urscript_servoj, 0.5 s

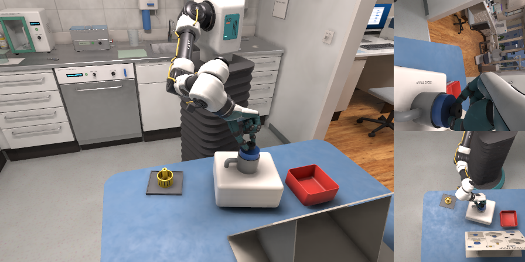R joints 41 32 79 75 -100 -104, 570 -330 194, 53 13 -84, -24 97 0, 13, tips 15 27 125, 15 65 125, 7 45 63, -10 43 56, -22 42 51. Torso joints 452. Base. Camera 969 -798 623, -69 47 -55, 55 83 2
servoj([0.7113, 0.5628, 1.3788, 1.3049, -1.7510, -1.8187])
rq_move(221)
set_thumb([0.015, 0.027, 0.125])
set_index([0.015, 0.065, 0.125])
set_middle([0.007, 0.045, 0.063])
set_ring([-0.010, 0.043, 0.056])
set_little([-0.022, 0.042, 0.051])
set_torso([0.452])
set_base([0.000, 0.000, 0.0000])

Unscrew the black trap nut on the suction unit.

servoj([0.5349, 0.5534, 1.6777, 1.0709, -1.4964, -1.3446])
rq_move(201)
set_thumb([0.015, 0.021, 0.125])
set_index([0.016, 0.071, 0.126])
set_middle([0.007, 0.044, 0.064])
set_ring([-0.010, 0.042, 0.057])
set_little([-0.021, 0.042, 0.051])
set_base([0.000, 0.000, -0.0006])
